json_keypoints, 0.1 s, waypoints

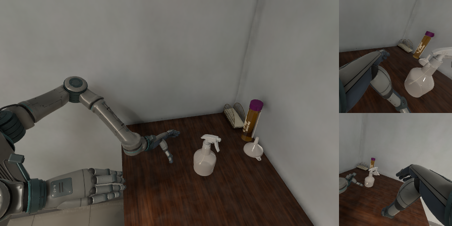R 433 -54 383, 33 43 -84, 93 4 38, 93, tips 15 -10 122, 21 103 119, 4 105 123, -13 105 119, -28 101 98. L 670 292 111, 78 -25 -57, -31 -95 0, 93, tips 15 37 105, 21 -131 99, 4 -132 103, -13 -132 99, -32 -124 76. Camera 583 -388 868, 6 78 -63, 100 -8 -1
{"right": {"points": [393.9, -105.6, 484.4, 380.6, -55.9, 362.1, 485.3, -51.5, 404.8], "thumb": [14.8, -9.7, 122.0], "index": [21.3, 103.4, 119.1], "middle": [3.9, 105.1, 122.9], "ring": [-12.6, 105.4, 119.5], "little": [-28.4, 101.5, 98.4]}, "left": {"points": [576.3, 321.6, 179.6, 652.7, 238.0, 110.5, 687.3, 345.7, 111.0], "thumb": [14.7, 37.0, 105.1], "index": [21.3, -130.8, 99.1], "middle": [3.8, -132.0, 102.5], "ring": [-12.7, -132.2, 99.4], "little": [-32.0, -124.2, 76.2]}}

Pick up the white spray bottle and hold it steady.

{"right": {"points": [394.0, -105.6, 484.3, 380.7, -55.9, 362.1, 485.3, -51.4, 404.8]}, "left": {"points": [586.2, 320.7, 174.6, 662.7, 237.2, 105.5, 697.2, 344.8, 106.1], "thumb": [15.1, 36.6, 105.3], "index": [21.3, -131.3, 98.5], "ring": [-12.7, -132.3, 99.3], "little": [-32.0, -124.0, 75.9]}}
